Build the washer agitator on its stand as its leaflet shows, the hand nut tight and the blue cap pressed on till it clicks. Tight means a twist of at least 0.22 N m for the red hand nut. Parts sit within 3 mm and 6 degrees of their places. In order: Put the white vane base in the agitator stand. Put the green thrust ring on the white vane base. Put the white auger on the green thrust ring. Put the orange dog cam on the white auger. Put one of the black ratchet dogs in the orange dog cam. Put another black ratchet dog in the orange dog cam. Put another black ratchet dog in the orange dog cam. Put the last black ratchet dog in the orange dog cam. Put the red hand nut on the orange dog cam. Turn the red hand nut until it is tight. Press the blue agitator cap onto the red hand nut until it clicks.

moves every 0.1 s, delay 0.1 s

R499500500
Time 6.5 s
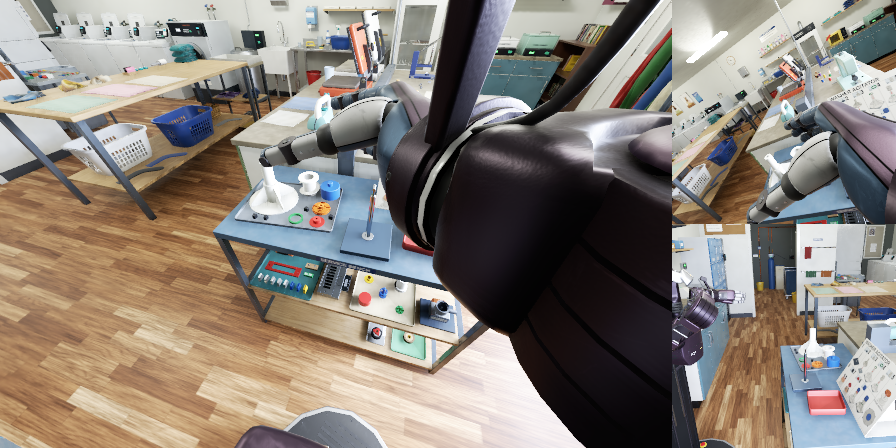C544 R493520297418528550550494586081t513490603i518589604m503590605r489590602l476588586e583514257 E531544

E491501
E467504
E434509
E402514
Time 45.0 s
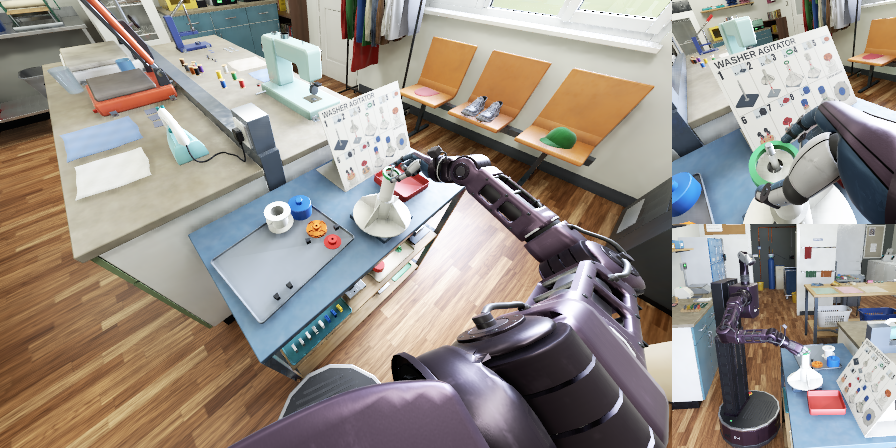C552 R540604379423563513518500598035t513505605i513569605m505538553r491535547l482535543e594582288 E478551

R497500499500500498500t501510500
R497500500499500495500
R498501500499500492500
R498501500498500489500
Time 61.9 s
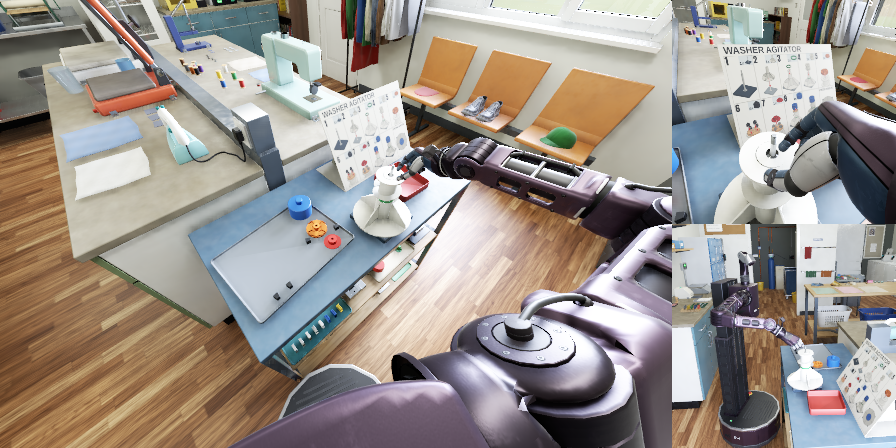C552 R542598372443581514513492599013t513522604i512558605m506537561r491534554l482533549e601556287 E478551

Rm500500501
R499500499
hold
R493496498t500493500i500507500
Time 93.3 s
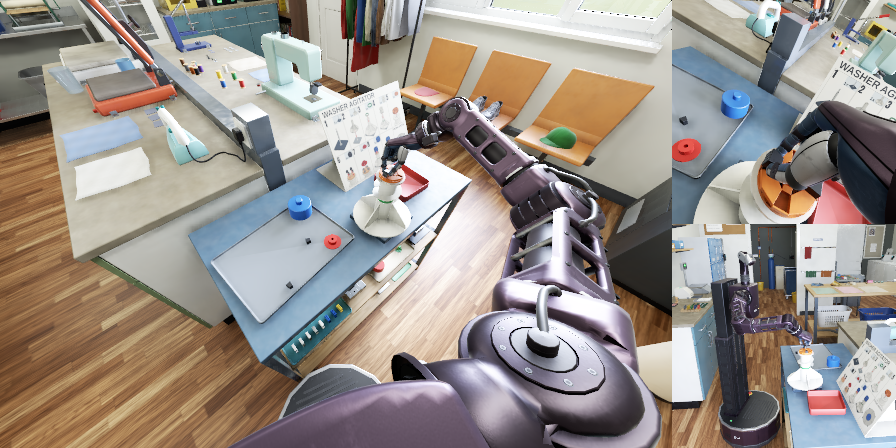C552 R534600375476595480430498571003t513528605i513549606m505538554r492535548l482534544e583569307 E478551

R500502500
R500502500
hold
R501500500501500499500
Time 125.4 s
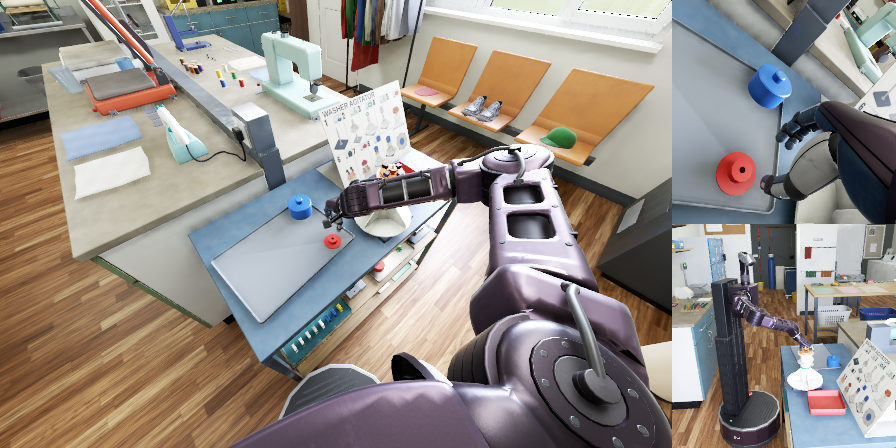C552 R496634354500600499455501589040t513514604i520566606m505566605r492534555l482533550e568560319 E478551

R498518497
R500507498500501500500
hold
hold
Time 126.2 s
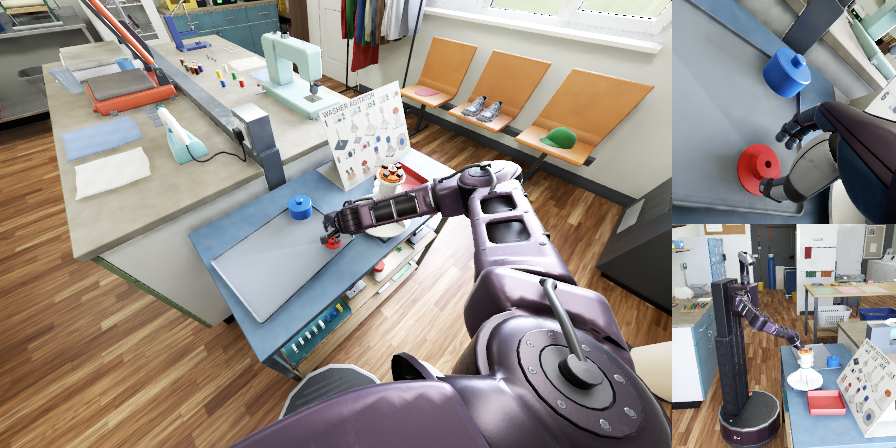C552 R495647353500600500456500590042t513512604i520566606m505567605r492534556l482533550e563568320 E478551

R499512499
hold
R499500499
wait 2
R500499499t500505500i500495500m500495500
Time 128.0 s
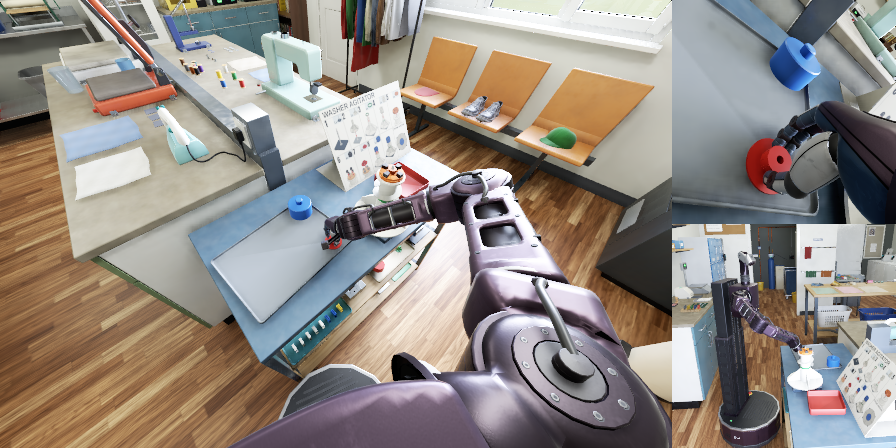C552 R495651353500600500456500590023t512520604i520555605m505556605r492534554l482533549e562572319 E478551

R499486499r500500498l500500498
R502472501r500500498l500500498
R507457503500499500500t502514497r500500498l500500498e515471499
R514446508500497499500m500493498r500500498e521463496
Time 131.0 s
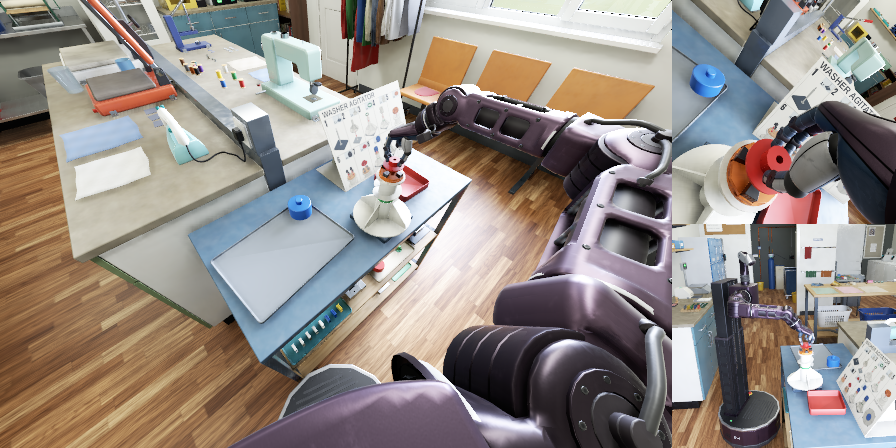C552 R538594379496600500434498575022t513520604i521554606m505555605r491536547l482535542e587546305 E478551

hold
R499502499
hold
hold
R499500499500518500500
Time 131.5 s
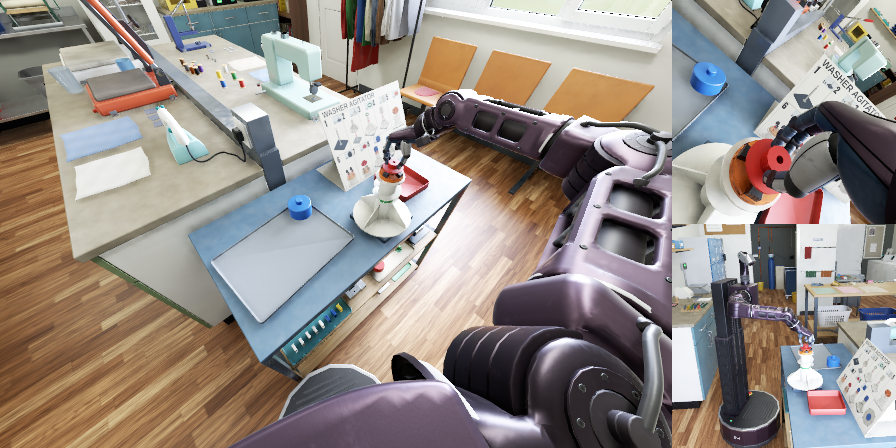C552 R538596379496600500434498575022t513520604i521554606m505555605r491536547l482535542e587547305 E478551

R500500499500536500500
R500500498500547500500
R500500499500551500500
R500500499501553500500
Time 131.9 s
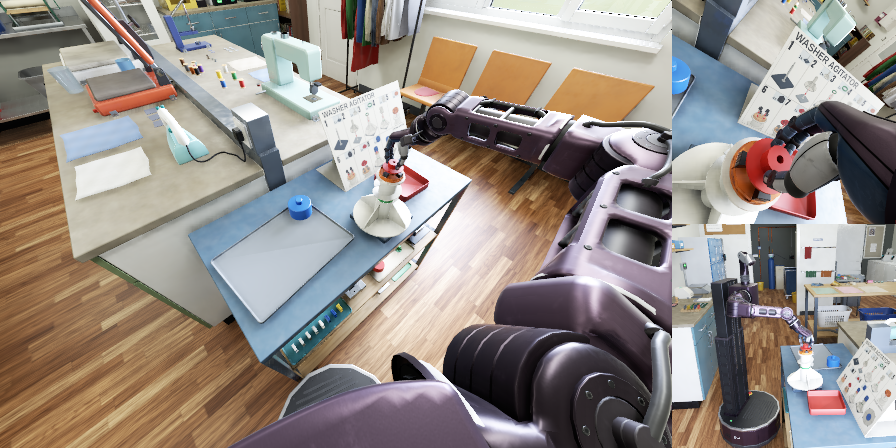C552 R538596379497600501468498595022t512521604i521554606m505556605r491536547l482535542e588545304 E478551

R500500499501555500500
R500500499501544500500
R499500499500524499500e485494511
hold
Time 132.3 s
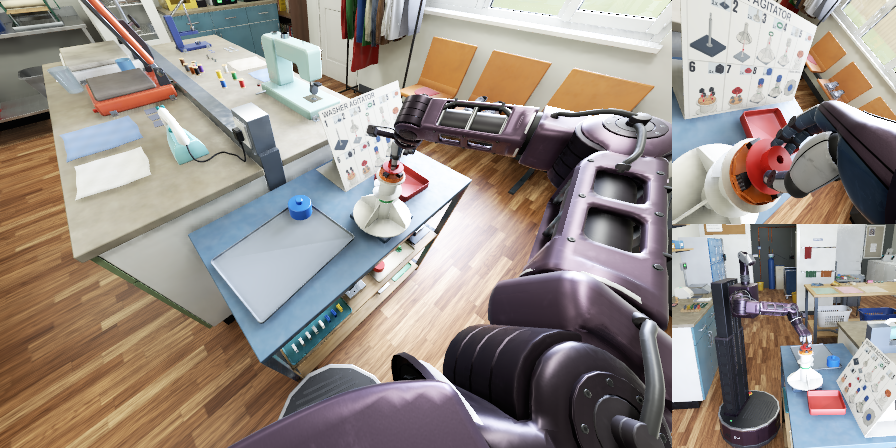C552 R539596379497600504536497593022t512520604i521554606m505555605r491536547l482535542e581543310 E478551

hold
R500500499500500500500t505518495i497489496
Rt503514497i498492498m500494498
Rt501505499i499497499m500498499
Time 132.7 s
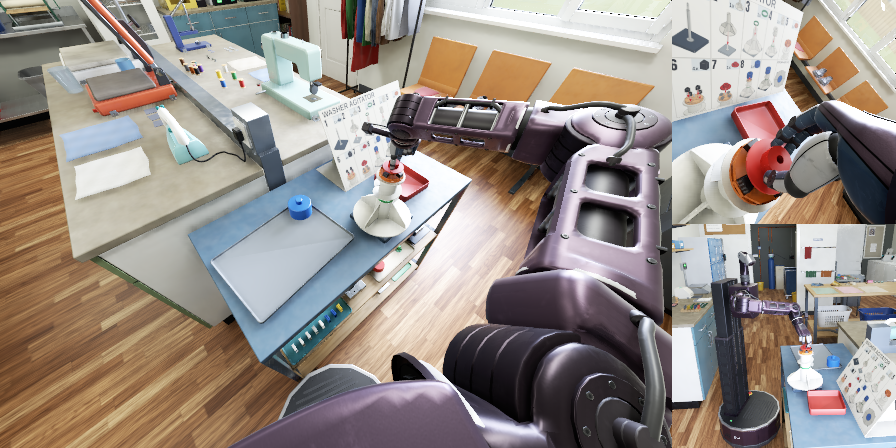C552 R538596379498600504542498591022t513520604i521554606m505555605r491536547l482535542e580542311 E478551

Rt499499500i500501500m500501500
Rt499497500i500503500m500503500
Rt499495500i500505500m500505500
Rt500484499i500515499m500516500r500500503l501498502
Rt500477500i499526499m500522501r500499503l500498504
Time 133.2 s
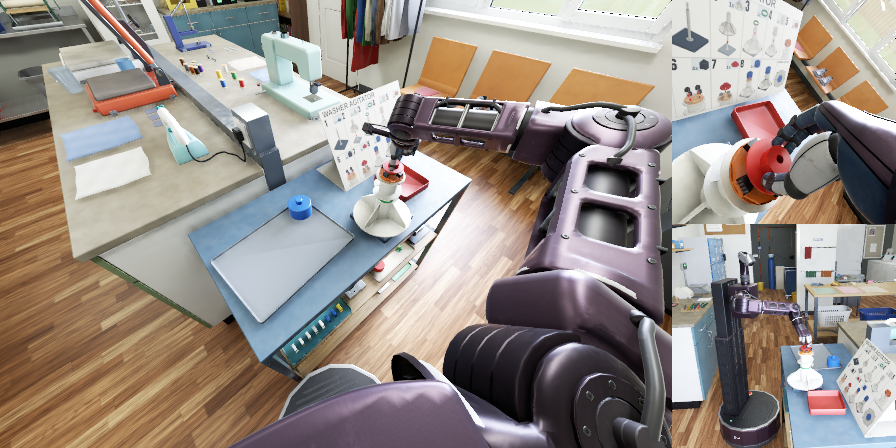C552 R539596379498600503542498591029t512517605i521558606m506558605r491536547l482535542e580542311 E478551

Rt500475498i499528498m500525500r500498506
Rt500486498i499518498m500518499r500499503l500499505
Rt500494499m500510499
Rr500500502l501500503
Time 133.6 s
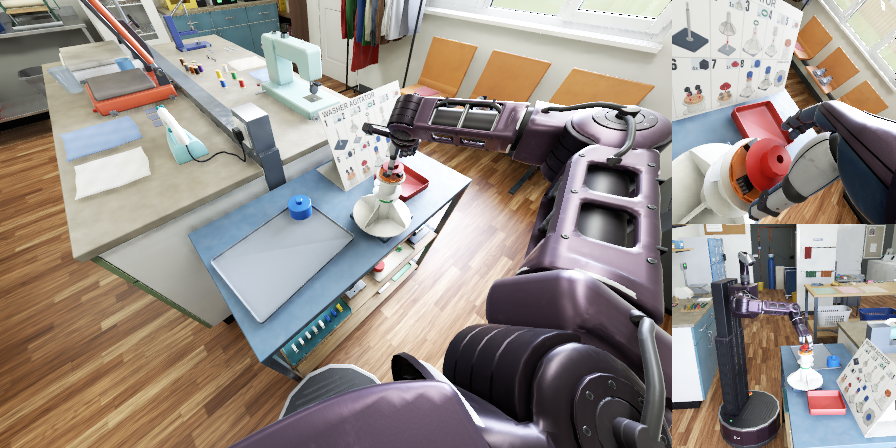C552 R539596379498600503542498591081t512491604i520588604m506586606r492534552l482533547e580542311 E478551

hold
hold
Rr500500502
R499499499
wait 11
R500499500
R502500504499500499500
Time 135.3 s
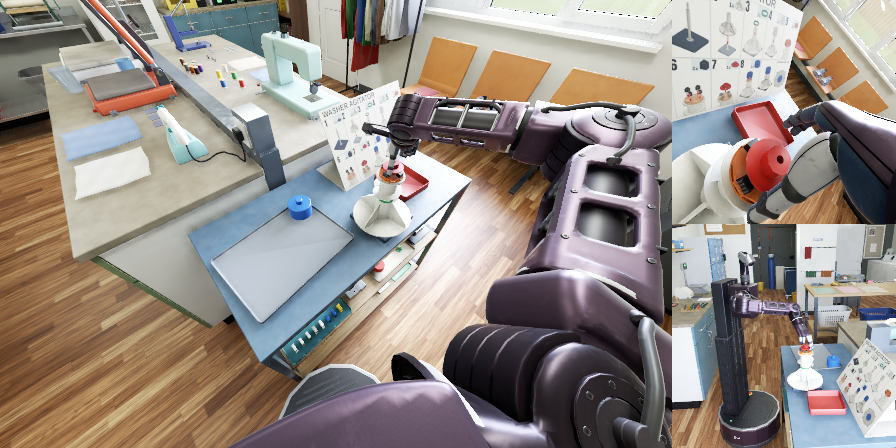C552 R538596379498600503542498591081t512489603i520589604m506590605r492534555l482533550e580542311 E478551

R503501509498500499500
R504502512498500499500
R504502512498500499500
R503504508
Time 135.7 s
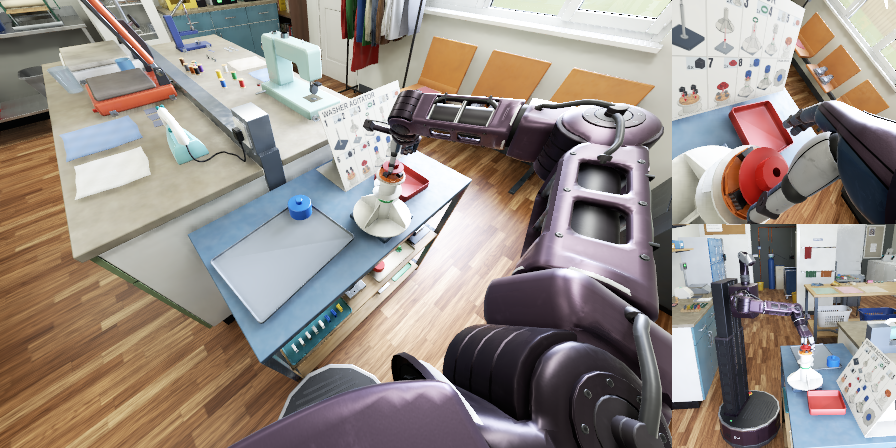C552 R540597383499600501543499591081t512489603i520589604m506590605r492534555l482533550e578542312 E478551

R500505504
R492503508500497500500
R485502517500494499500t501502501
R488502526501493499500
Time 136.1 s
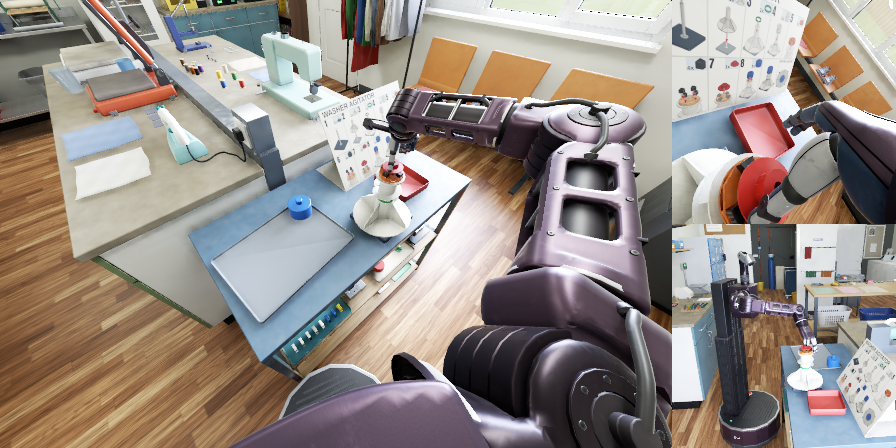C552 R539598387499600500540501592081t510487602i520589604m506590605r492534555l482533550e575543314 E478551

R499502528501493500500t503504502
R513501522501493500500t504506502
R523501511501492500500t503508503
R525502497501492499500t501509503e519501489
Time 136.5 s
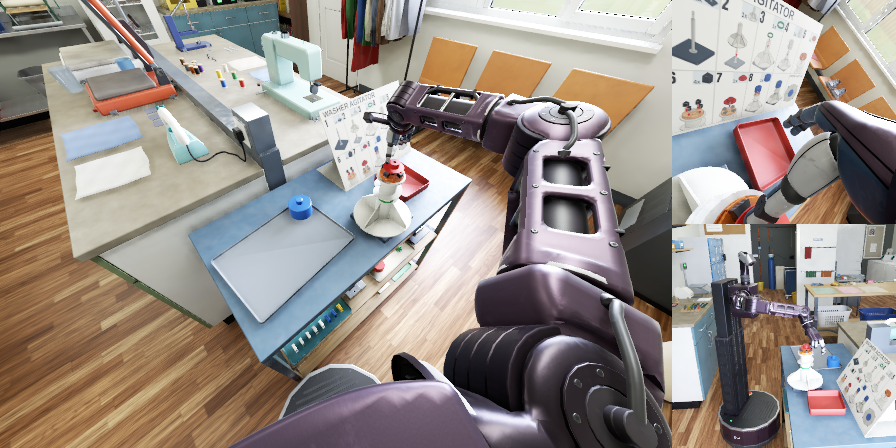C552 R540598397500600499531501595081t514485602i520589604m506590605r492534555l482533550e570544318 E478551

R522502484501493499500e527500483
R511503474501493499500t495506502e528500481
R498504470501492500500t493502500
R483506473500491499500t492496499
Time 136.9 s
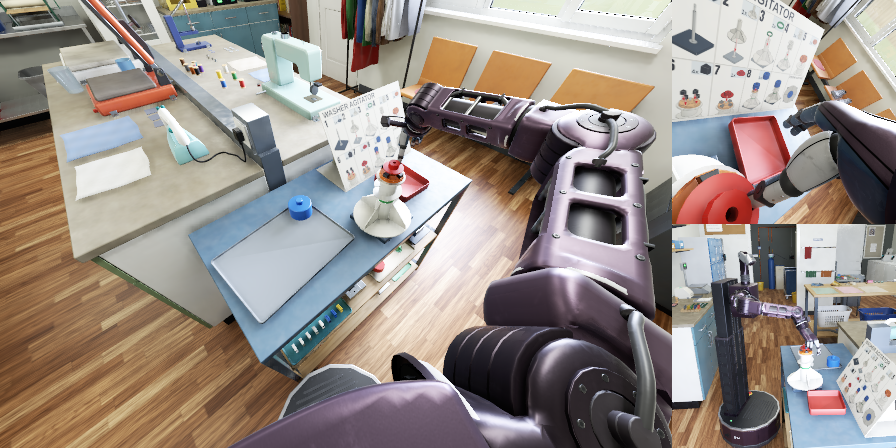C552 R546597391499600500521500598080t516497605i520589604m506590605r492534555l482533550e578544312 E478551

R472506482500492499500t496495498
R467505498501492499500t498496498
R469504511501492500500t502497499
R479503522501492500500
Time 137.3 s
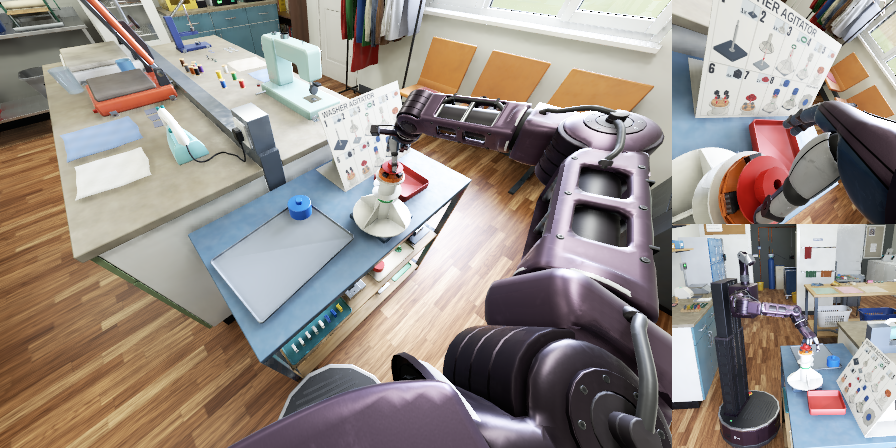C552 R536598387500600500510500599081t506490602i520589604m506590605r492534555l482533550e579544312 E478551

R491502528501493500500t505501501
R506502526501493500500t505503501
R518502519501492500500t504504501
R524502505501492500500t503504501
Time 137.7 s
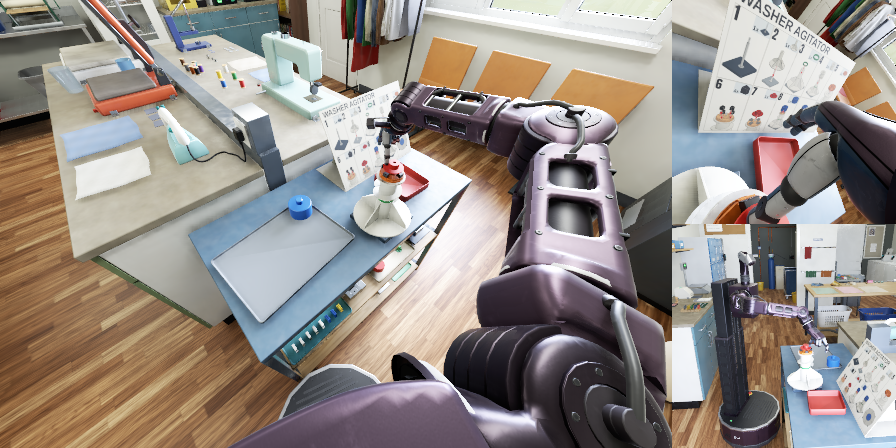C552 R535598396500600499500501600081t513487602i520589604m506590605r492534555l482533550e572545317 E478551

R525502491501493499500t500505501e521502487
R517503478501493499500t497505501e527501482
R507505470501492499500t494502500e528501479
R493506469501492500500t494496499e520502485
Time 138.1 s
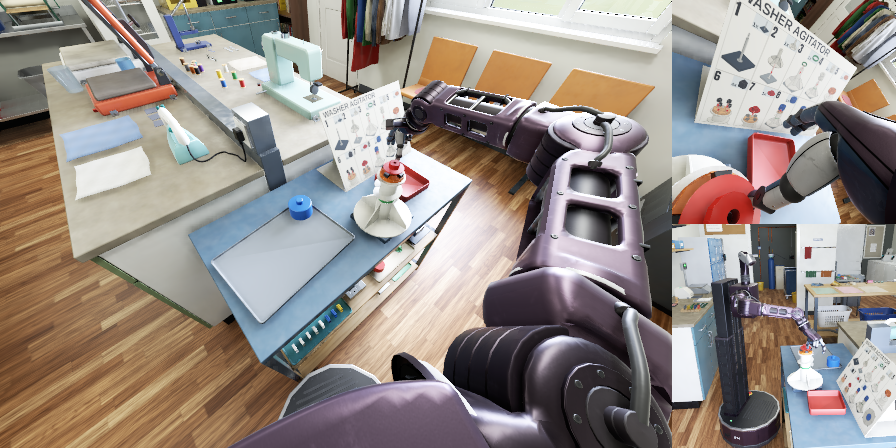C552 R542597393500600499490501599079t515498604i520589604m506590605r492534555l482533550e578545313 E478551

R479506474501492500500e510501492
R469505488501492500500
R467505502501492500500
R473504516500492500500t504500500
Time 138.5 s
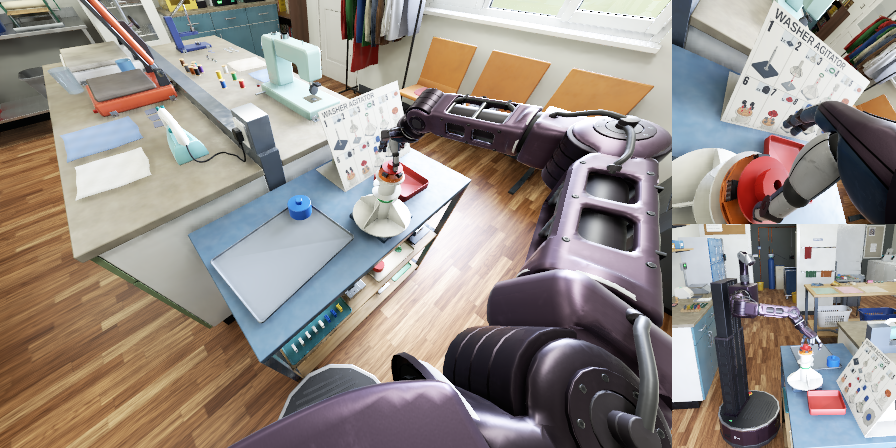C552 R534598386500600500479500598081t509493603i520589604m506590605r492534555l482533550e581545310 E478551

R483504524501492500500t505502500
R498503527501493500500t505502500
R511503523501493500500t503503501
R521503512501493500500t501503501
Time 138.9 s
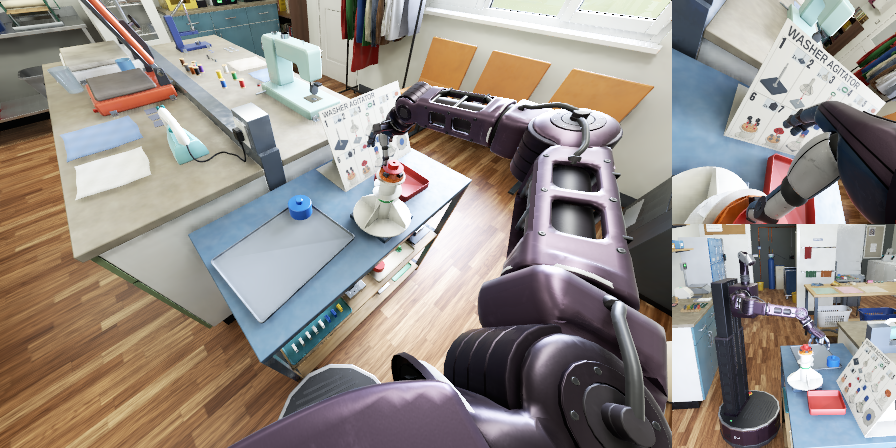C552 R530598395500600499469501595081t515491602i520589604m506590605r492534555l482533550e573545316 E478551

R526503499502492500500
R524503484502492500500t497504501
R515504473501492500500t496503500
R501505468500492500500t496500500
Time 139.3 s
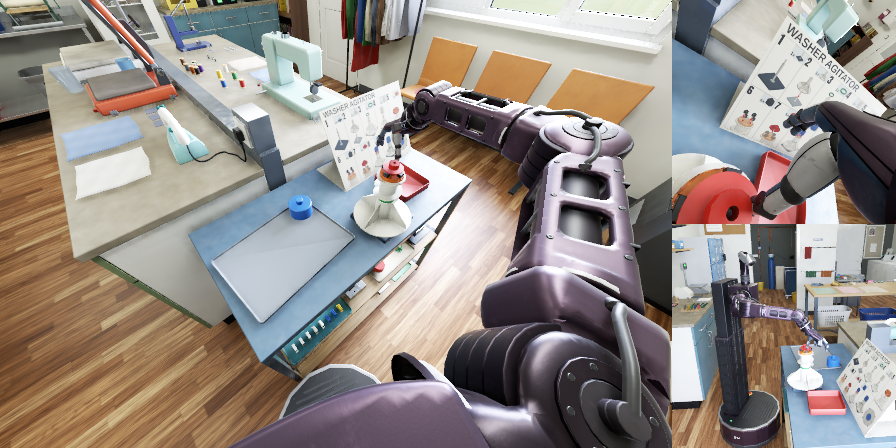C552 R538598393500600500459500591081t515494603i520589604m506590605r492534555l482533550e577547314 E478551

R487505470501492500500e517499486
R474505480501492500500e504496496
R468505491500492500500e492498506
R469504506500492501500t505501500
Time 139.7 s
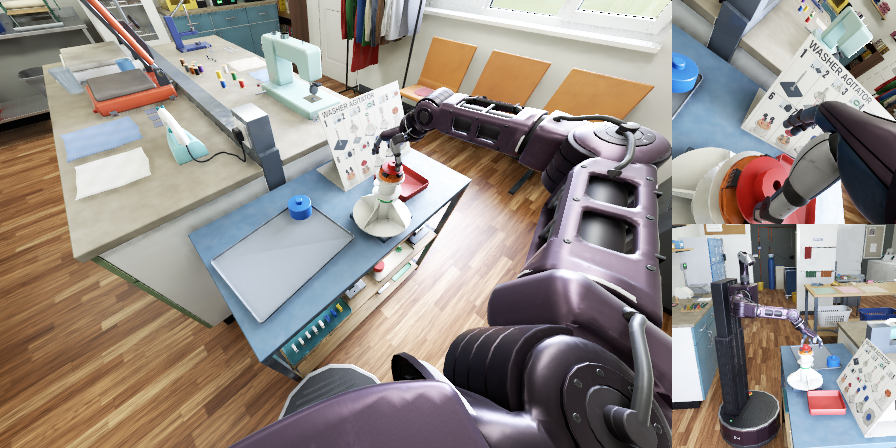C552 R532598384501600500449500586081t508491602i520589604m506590605r492534555l482533550e582547310 E478551

R476504518500493501500t506502501
R490503525501493501500
R503503526501493500500t503503501
R517502518501492500500
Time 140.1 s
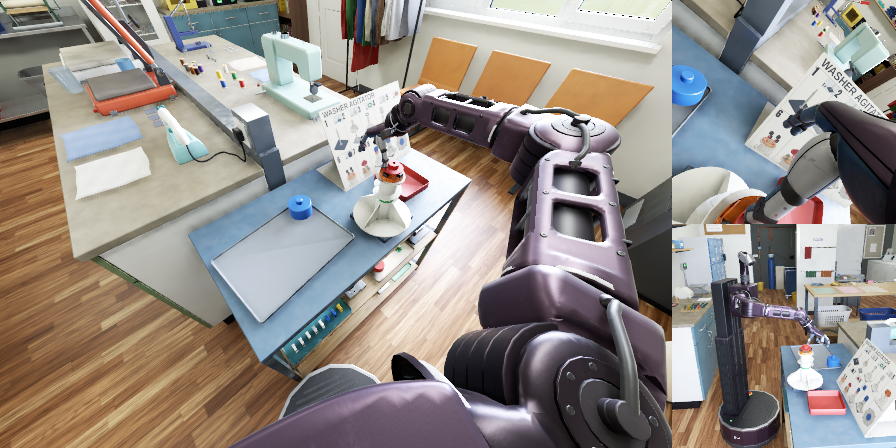C552 R525598391500600499441501581081t515488602i520589604m506590605r492534555l482533550e574547316 E478551

R524503506501492500500t498505501
R525503491501492500500t496504501
R522504479501492500500t495503500
R510505470501492500500t496500500
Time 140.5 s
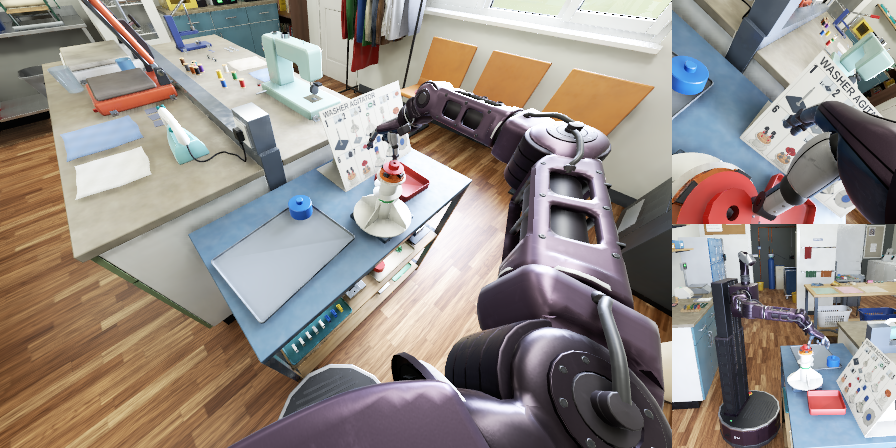C552 R534598392501600500433501574081t515494603i520589604m506590605r492534555l482533550e574549316 E478551

R497505467501493501500
R482505472500492501500
R472505482500492501500e499498501
R468504497500492500500t504502500
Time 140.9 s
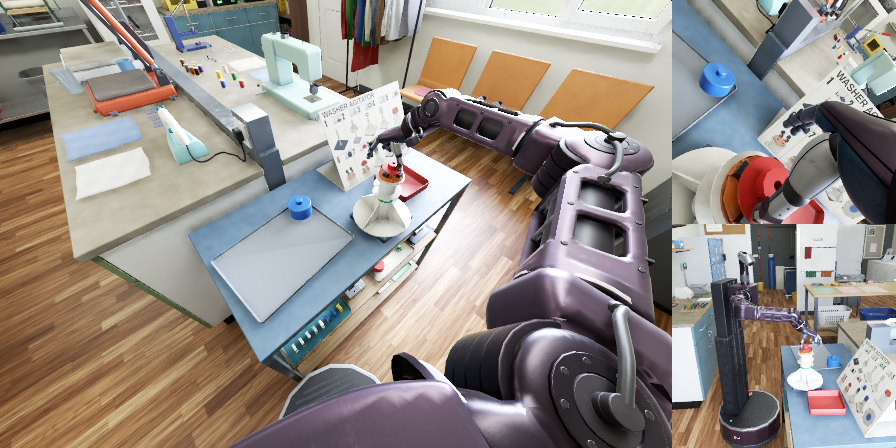C552 R531598382501600500425500567081t509491602i520589604m506590605r492534555l482533550e581550311 E478551

R471503510500493501500t505503501
R482503521500493501500t504503501
R495503526500492501500t503503501
R510503522501492501500
